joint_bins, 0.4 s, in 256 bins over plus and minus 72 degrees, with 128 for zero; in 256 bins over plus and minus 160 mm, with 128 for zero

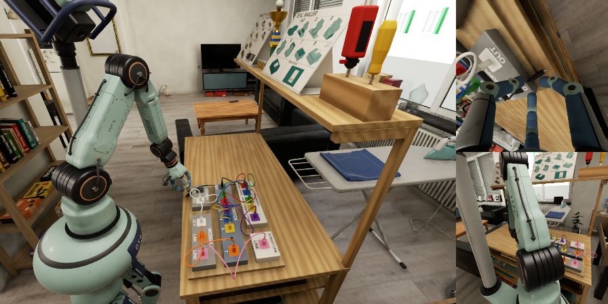R joints -52 30 136 -93 20 26, 284 261 891, 34 -2 -94, -42 89 -17, 27, tips 0 -22 147, 18 11 146, -18 10 146. Torso joints 316. Base. Camera 358 -597 1580, 13 86 -50, 99 -15 0

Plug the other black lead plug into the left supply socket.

127 131 127 124 129 135 56 128 128 128 128 128 128 128 128 128 128 128 128 128
